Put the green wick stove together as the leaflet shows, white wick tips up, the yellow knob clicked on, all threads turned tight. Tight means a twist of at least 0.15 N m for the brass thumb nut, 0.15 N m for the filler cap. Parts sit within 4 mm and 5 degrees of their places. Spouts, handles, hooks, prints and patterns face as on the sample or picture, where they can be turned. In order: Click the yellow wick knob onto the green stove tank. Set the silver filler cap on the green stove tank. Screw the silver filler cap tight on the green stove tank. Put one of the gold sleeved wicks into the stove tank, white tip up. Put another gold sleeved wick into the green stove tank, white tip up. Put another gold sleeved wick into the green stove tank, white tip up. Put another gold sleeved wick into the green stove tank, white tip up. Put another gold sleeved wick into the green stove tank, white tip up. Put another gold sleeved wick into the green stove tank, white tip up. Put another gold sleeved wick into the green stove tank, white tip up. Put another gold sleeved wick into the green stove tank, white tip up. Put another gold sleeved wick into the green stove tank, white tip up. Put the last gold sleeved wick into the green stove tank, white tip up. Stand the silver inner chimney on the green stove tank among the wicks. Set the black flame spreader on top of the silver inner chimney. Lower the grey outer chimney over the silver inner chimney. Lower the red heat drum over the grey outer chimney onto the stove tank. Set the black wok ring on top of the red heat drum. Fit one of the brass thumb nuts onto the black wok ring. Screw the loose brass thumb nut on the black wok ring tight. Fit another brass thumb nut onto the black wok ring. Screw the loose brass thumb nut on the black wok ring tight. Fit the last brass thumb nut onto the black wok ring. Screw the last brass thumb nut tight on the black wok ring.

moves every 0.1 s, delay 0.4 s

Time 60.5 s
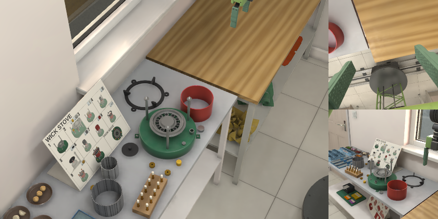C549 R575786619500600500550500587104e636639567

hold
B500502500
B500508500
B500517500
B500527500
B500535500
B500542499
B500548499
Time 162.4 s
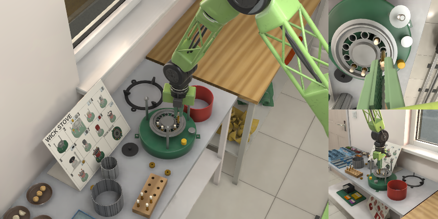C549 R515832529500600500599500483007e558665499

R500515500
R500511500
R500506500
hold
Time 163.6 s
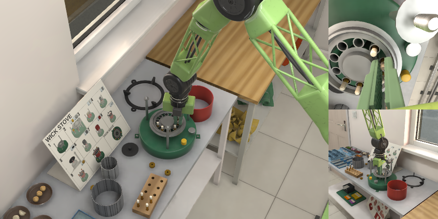C549 R515843529500600500598500483007e552674503

R500483500
R500480500
R500482500
R500489500
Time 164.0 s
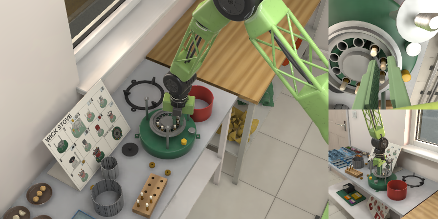C549 R515843529500600500598500483015e552673503

hold
hold
hold
B500501500
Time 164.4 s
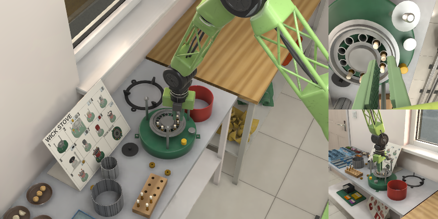C549 R515836529500600500598500483015e556668500

R500500500 B500508500
B500520500
B500528500
B500525500
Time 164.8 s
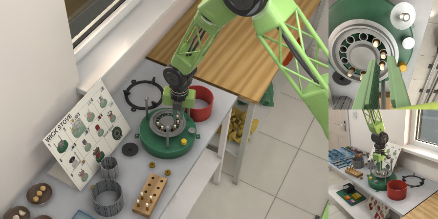C549 R515835529500600500598500483015e556667500

hold
hold
hold
hold
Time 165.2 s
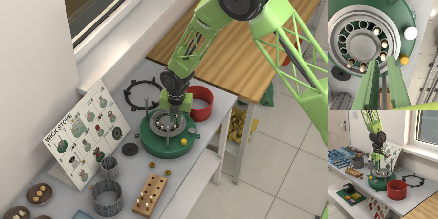C549 R512835523500600500598500483015e553667494

hold
hold
R500490500500496500505
R500478498500492500500
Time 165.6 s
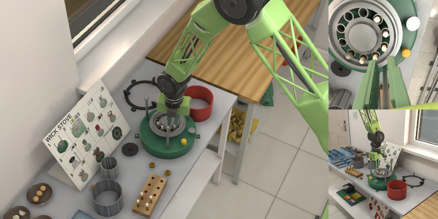C549 R510835521500600500598500482015e552667491

R499467494500487500500
R497465489500484500500
R494471483500482500500
R493480476500481500500
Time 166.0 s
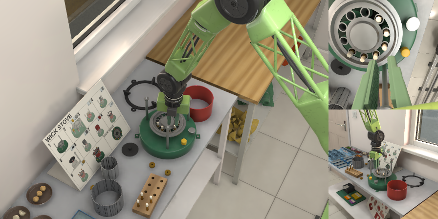C549 R510832521500600500599500486020e552667491

R490492468500481500500
R489501461500481500500
R487511456500482499500
R486518453500482500500
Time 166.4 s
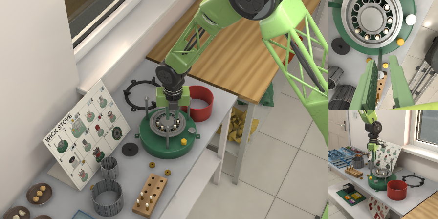C549 R509819515500600500599500510020e558657483

R485521451499482500500
R486521450499482500500
R485521450500482500500
R485521451500482500500
